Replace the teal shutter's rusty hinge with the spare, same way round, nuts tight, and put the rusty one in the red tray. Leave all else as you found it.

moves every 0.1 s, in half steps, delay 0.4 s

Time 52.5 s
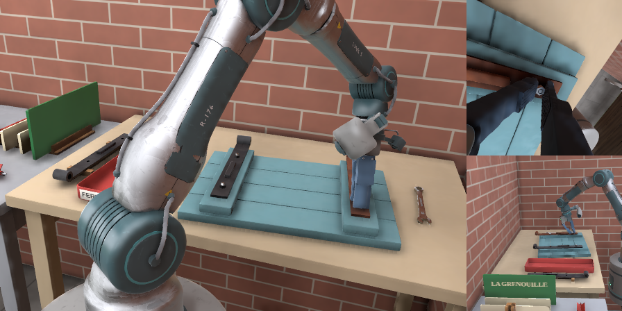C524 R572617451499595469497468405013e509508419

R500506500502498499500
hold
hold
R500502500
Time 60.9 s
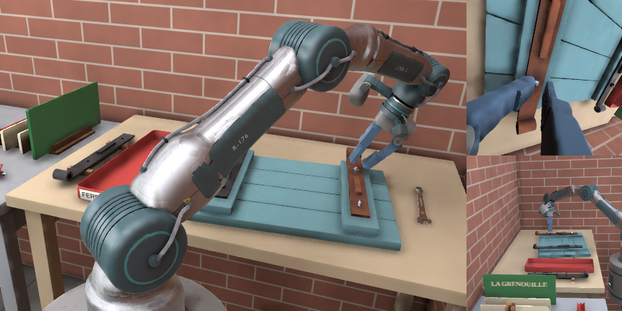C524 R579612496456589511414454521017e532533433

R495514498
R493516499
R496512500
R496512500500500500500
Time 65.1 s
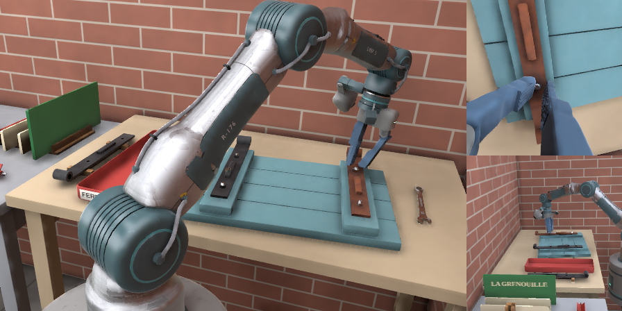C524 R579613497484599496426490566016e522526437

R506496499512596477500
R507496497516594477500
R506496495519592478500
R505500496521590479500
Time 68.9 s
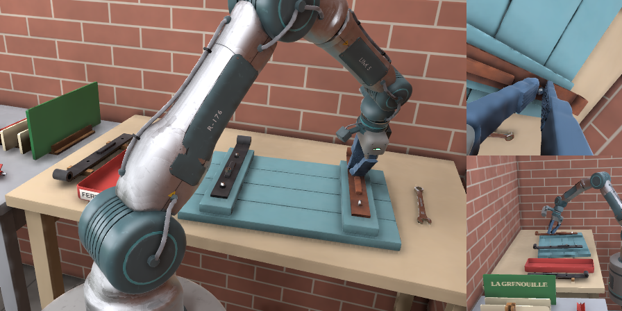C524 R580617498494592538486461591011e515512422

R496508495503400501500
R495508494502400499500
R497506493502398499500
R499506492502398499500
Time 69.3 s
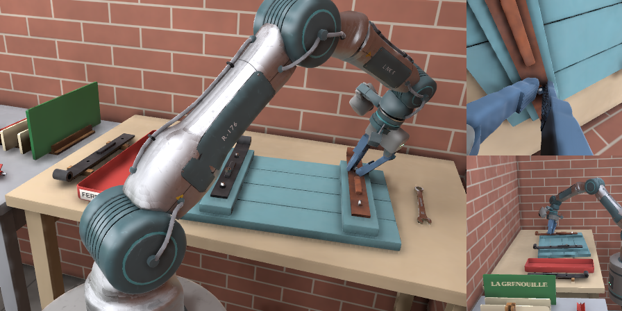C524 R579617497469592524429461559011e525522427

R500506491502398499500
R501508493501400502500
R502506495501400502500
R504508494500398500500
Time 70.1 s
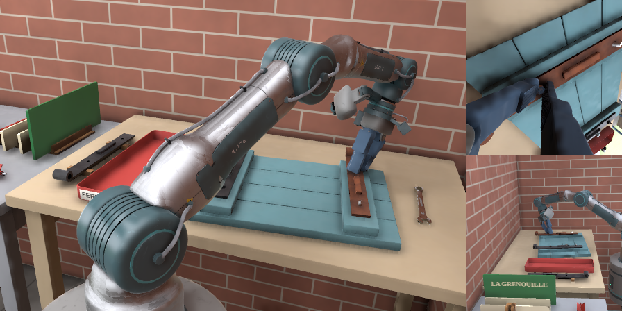C524 R579617494472592473434461436011e531543445

R503508501500402500500
R500508500498418501500
R497506499498440501505
R497502497499466503500
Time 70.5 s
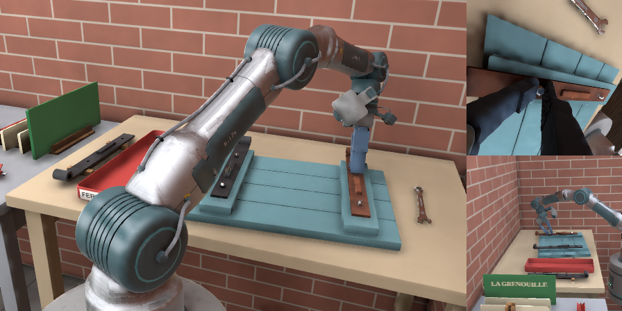C524 R581617493498592462493462408011e523537448

R496496495
R496490495
R496486495
R498486495
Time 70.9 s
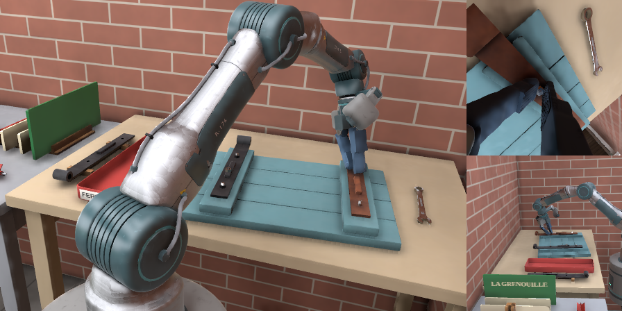C524 R582617494517592466540462417011e515528445

hold
hold
hold
R496494500505520491500
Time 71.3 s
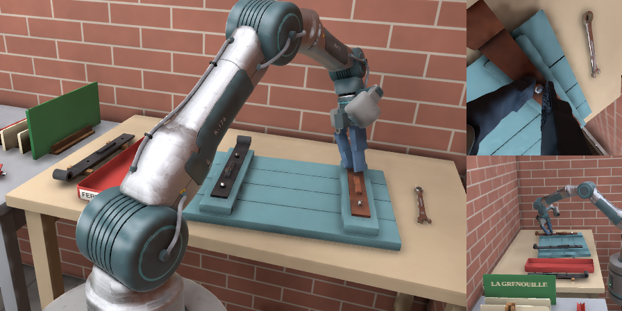C524 R582615493517592466542462418016e514526444

R495492498511544480500
R492490497517570470500
R490488498524590465500
R489486500528598464500
R490488502529600463500
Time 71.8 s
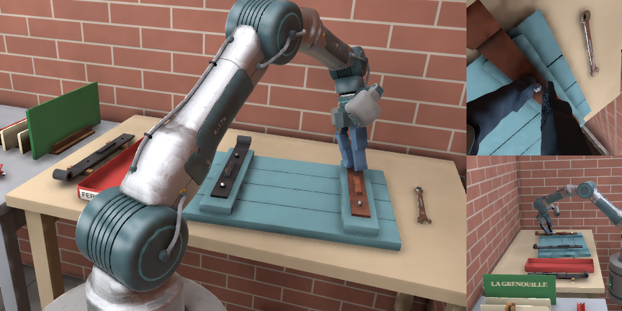C524 R582615493517592466537462415016e514525444

R493492503529602463500
R493494503530602465500
R494496505531600466500
R494496507534600467500
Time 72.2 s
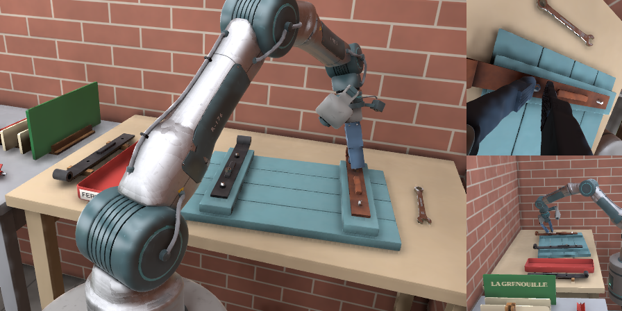C524 R581613493520593470474475407016e511522441

R496498506534602469500
R498500505535602471500
R499500507536600473500
R499500507536600473500
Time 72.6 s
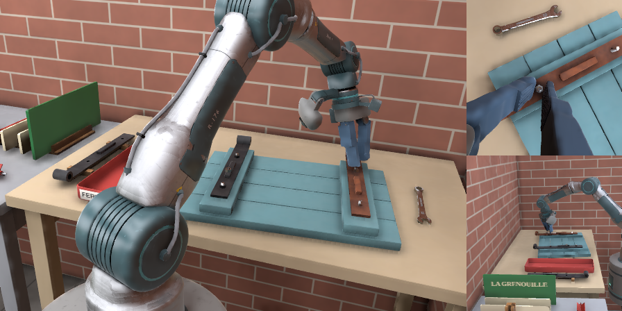C524 R580612494524594474414508449016e509519439

R501496506537602475500
R504494505539604474500
R506494504540604476500
R505496502540602478500
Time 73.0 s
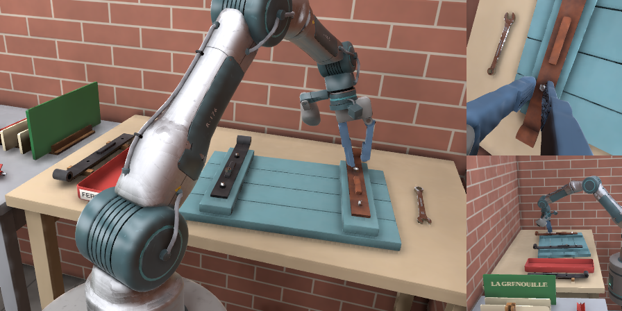C524 R580612496527594480408531524016e507517438

R505496502541602479500
R504496500541602479500
R505498498542602481500
R505498498543602483500
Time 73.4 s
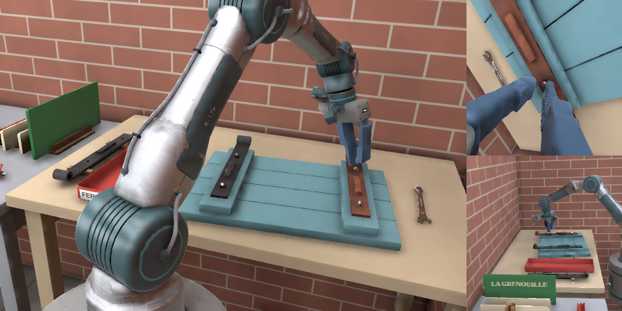C524 R581612497530594485458527587016e507516437

R504502494544602485500
R504504494544600487500
R503506492547600488500
R501506493545596489500
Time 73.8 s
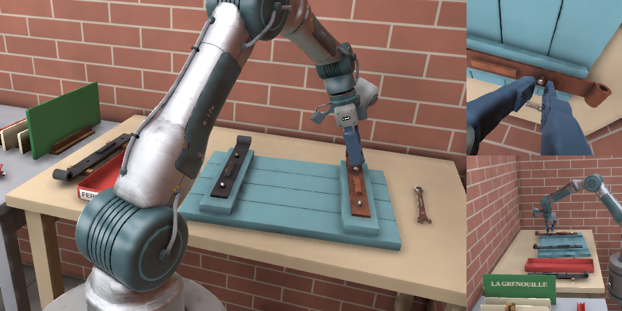C524 R582612497533594490532499595016e506514435

R497506493536578493500
R498504495526556495500
R498504496514530496500
R497508497504510498500
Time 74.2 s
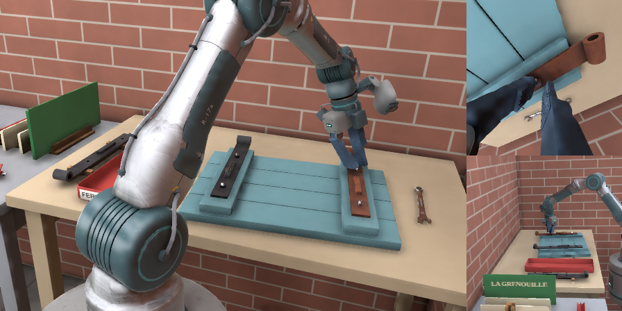C524 R584613496536593495585469543016e505512432

R496510500500502500500
R496508500500500500495
R496508500
R496510500
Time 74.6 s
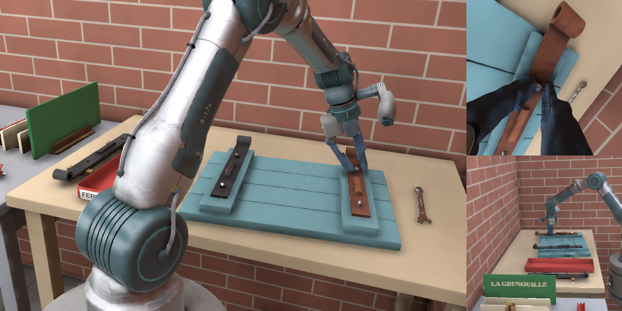C524 R584615495539592498592461496016e504511431

R497508499
R497508499500500500497
hold
hold
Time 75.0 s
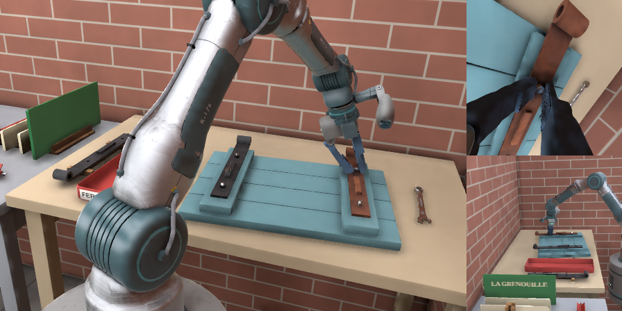C524 R583617495538592498592462495012e505512432

R497508499500498500495
hold
R499508498499498503510
R499508498499500503500
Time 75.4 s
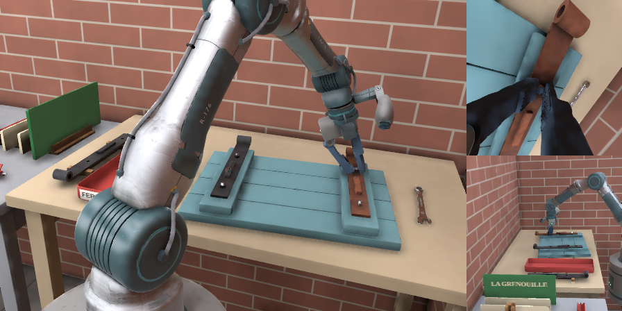C524 R583617495539592498592461495011e505512432

hold
R496512500500500500495
hold
hold
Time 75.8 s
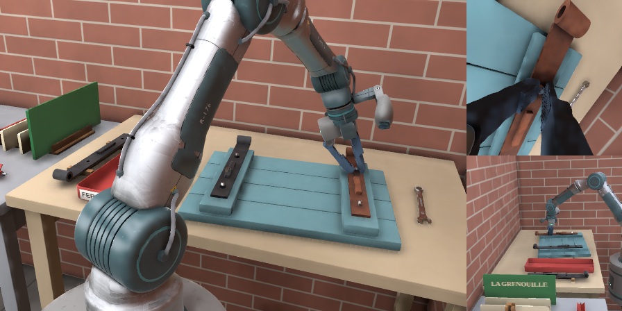C524 R583617495539592498592461495010e505512432

R499502498498498501505
R499496498498498501515
R502486499500500500500
R499484498
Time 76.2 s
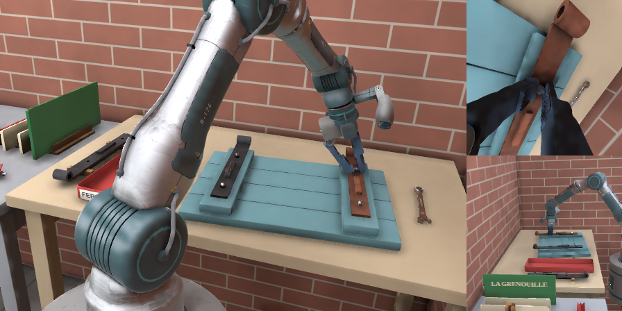C524 R583617496539592498592461495011e505512432

R497486497
R497484497
R497486497
hold
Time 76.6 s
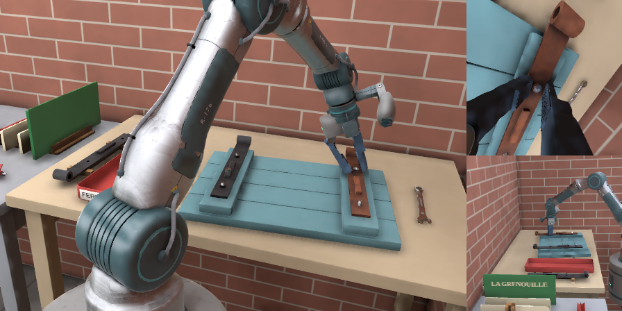C524 R584615496539592498592461495024e505511431

hold
hold
R497504499500502500490
R497510499500506500500
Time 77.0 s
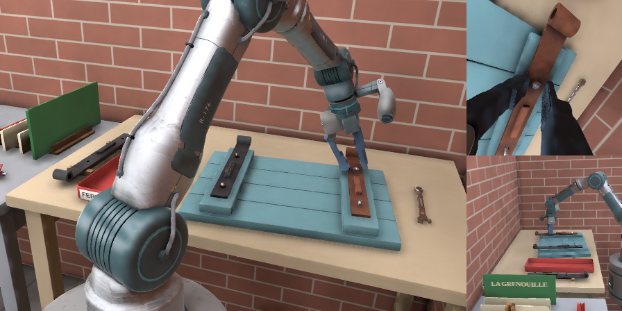C524 R584613495539592498592461495026e504511430

R497512499
R497510499
R497508497
R495508498500500500494
R495508498
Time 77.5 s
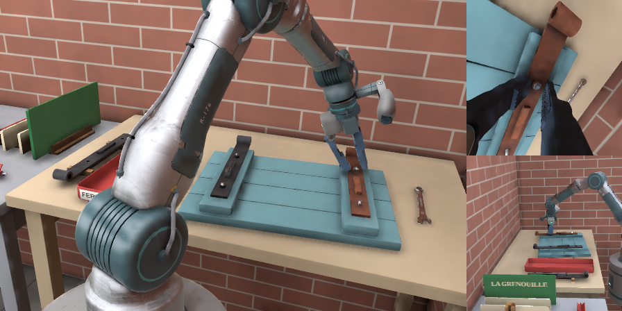C524 R583614495538592497592461493017e504511431

R497506499
hold
R497506499
hold
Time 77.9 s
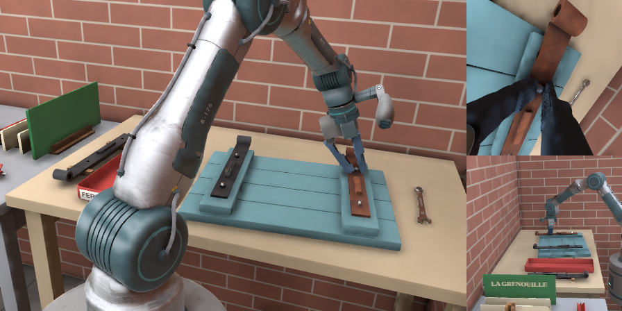C524 R583616495538592497592462493011e505512432

hold
R497506499500484500500
R498506501501464502500
R497506503501446502500
R497506503500436500500
R495506504500434500500
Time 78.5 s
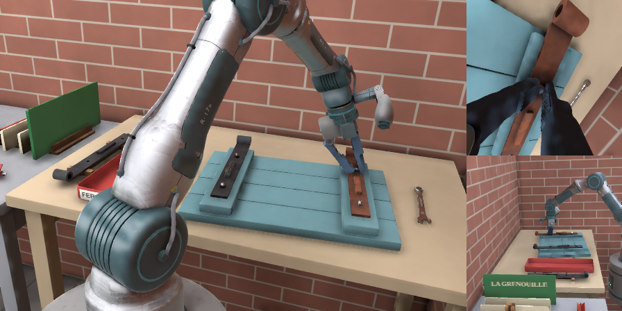C524 R583617495539592497592461494011e505512432

R495506502500438500500
R495506502500442500500
R495506502497446499500
R495506502497448499500
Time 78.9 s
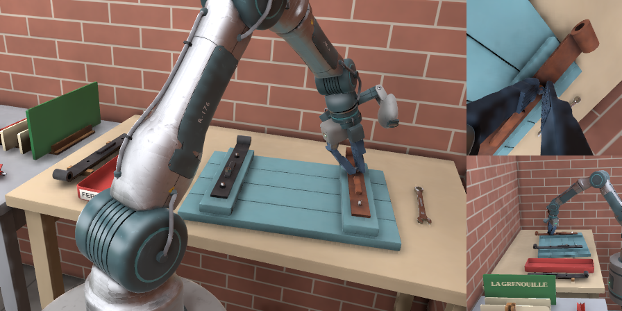C524 R583617496536592513587462530011e504509427

R495506502500446500500
R494506501500444500500
R494506501500442500500
R494506501500438500500
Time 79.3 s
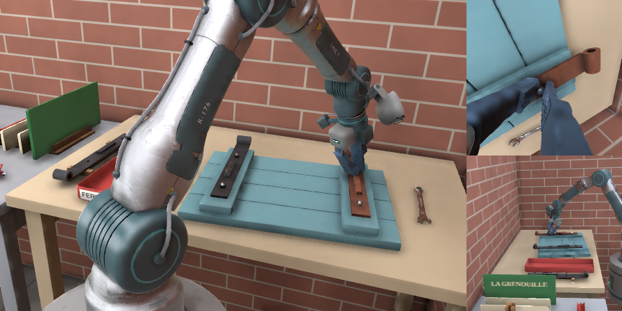C524 R582617497528592526568462563011e505508423

R492506501500432500500
R492506501499424498500
R491506500500416500500
R493506499500408500500
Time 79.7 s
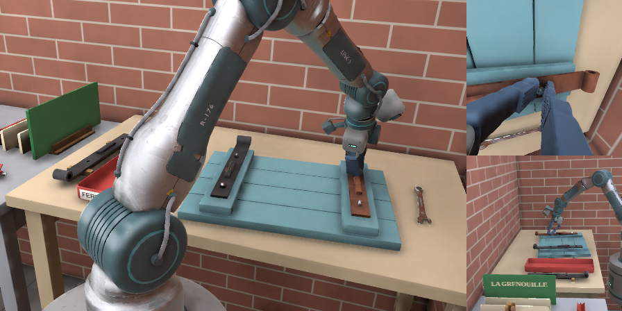C524 R581617498515592535537462585011e508508421

R493506499502402499500
R492506497502400499500
R492506497502400499500
R491506495500398500500
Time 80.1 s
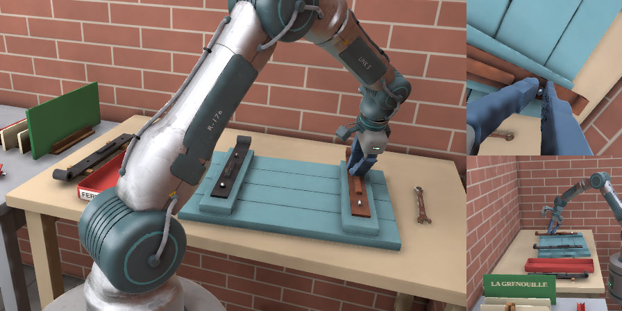C524 R580617498494593537486463592012e515512422

R493504494500398500500
R493504494501398502500
R495504494503400501500
R496504491502400499500
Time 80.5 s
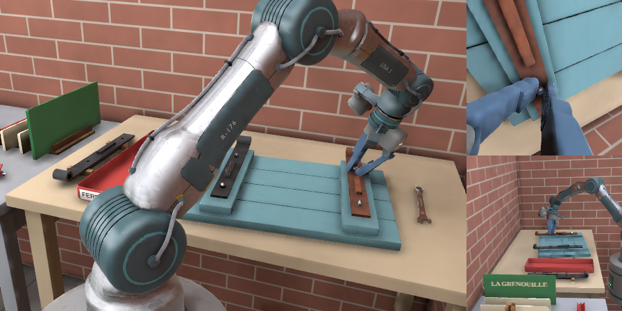C524 R579617497472593524429463560012e524521427

R498504490499398498500
R499504492500398500500
R501504493500400500500
R501504493500400500500
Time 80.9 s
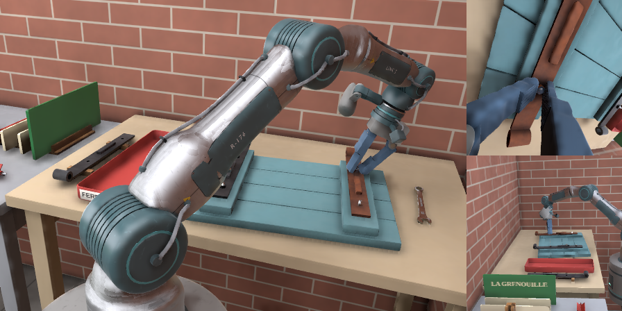C524 R578617496463593499407463497012e530533436

R504504494500398500500
R504506494500398500500
R505506496502398499500
R505506498501398502500
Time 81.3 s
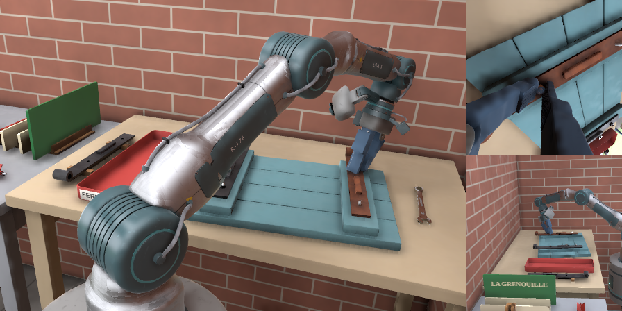C524 R579617494474593475433463436012e529540444

R506506499501402502500
R504506500500420500500
R503504501500440500505
R500500500500466500500
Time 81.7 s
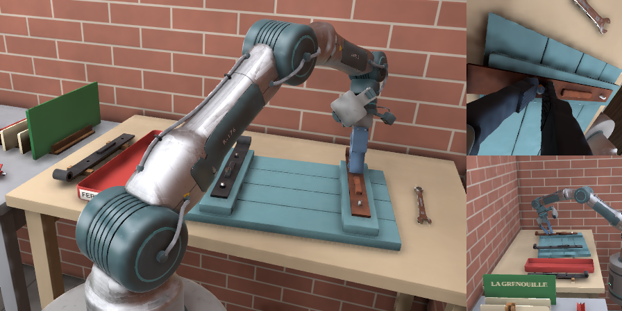C524 R580617493498593464493464407012e522535447

R499494498
R497488497
R498484496
R498486496
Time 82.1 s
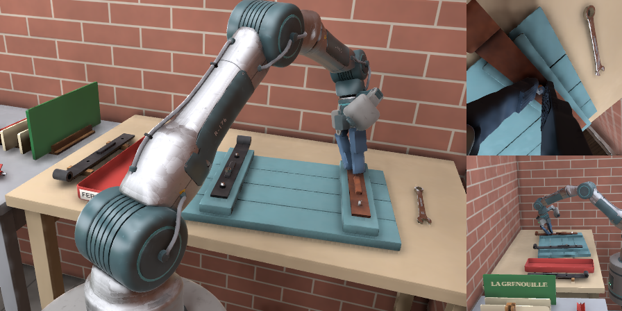C524 R582617493516593467541463416012e515527444

R498492496
hold
hold
R495494498506520493500
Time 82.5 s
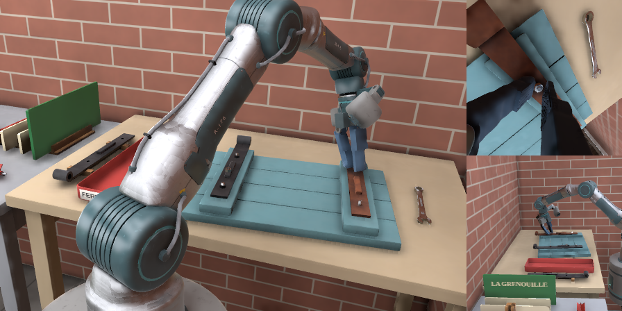C524 R582615493517593468543464417017e514525443

R495492498511544484500
R493488499516572473500
R491488500522590466500
R488488499526600464500
R491490500528602465500
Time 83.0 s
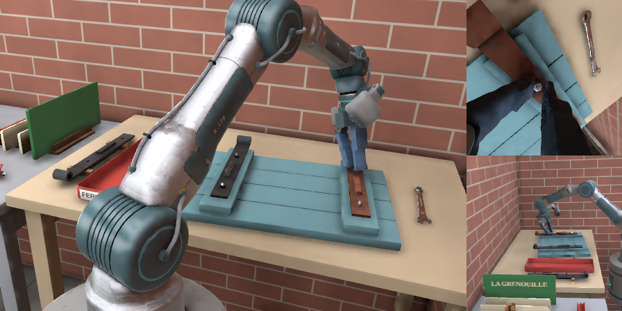C524 R582614493517593468538464415017e513524443

R492492501528602465500
R493494503527602468500
R494494505530602469500
R494496507531602471500
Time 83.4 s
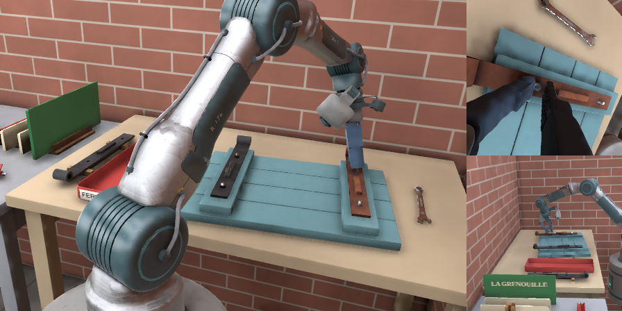C524 R580613493519594472474477406017e511521440

R496498506532602473500
R499500507532602473500
R501500506533602472500
R499500507534602474500
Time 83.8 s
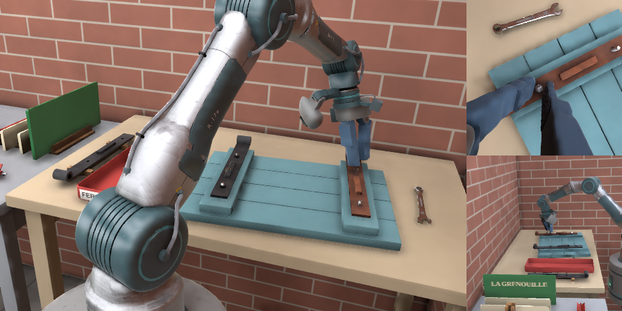C524 R579612494522595476414507449017e509518438

R501496506535602476500
R502496505536604477500
R506494504539604478500
R505494502539604478500
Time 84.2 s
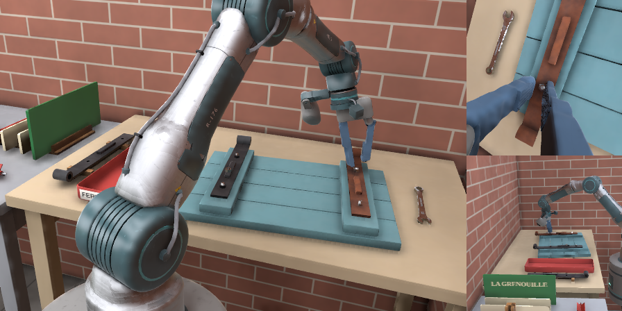C524 R579612496525595481408530524017e508517437

R504494500539604480500
R504498500538602483500
R505498498539602485500
R507500497541604484500
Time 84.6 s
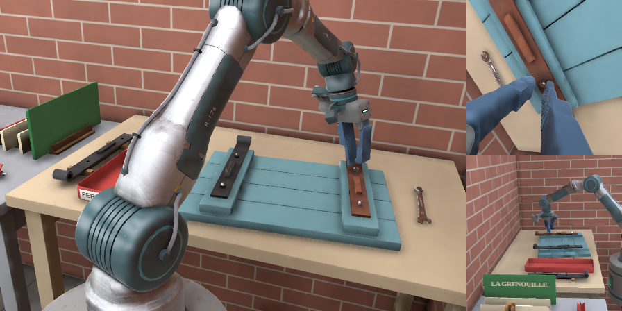C524 R580612497528595486457526587017e507516436

R505502496542604486500
R502504495542602486500
R501504493541600488500
R501506493542596490500
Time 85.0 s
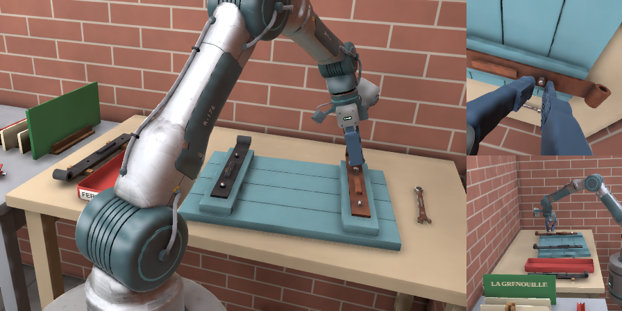C524 R582612497531595491532499595017e506514434

R501506493534580493500
R498504495526558495500
R496504495514532498500
R497506497
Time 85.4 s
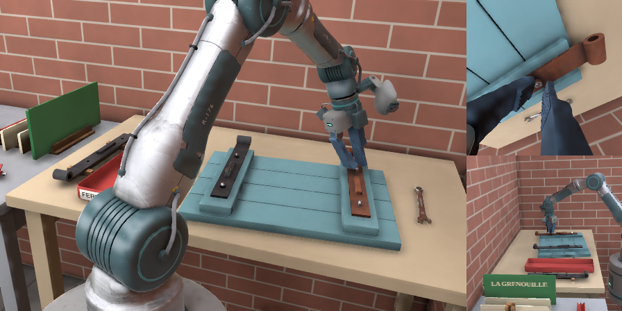C524 R583613496534594495585471543017e505512432

R497508499
R496508500500500500494
R495508498
R496510500
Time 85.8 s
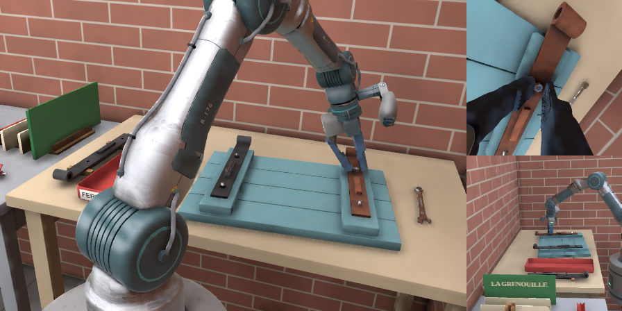C524 R583615495536593499593464496017e505511431

hold
hold
hold
hold
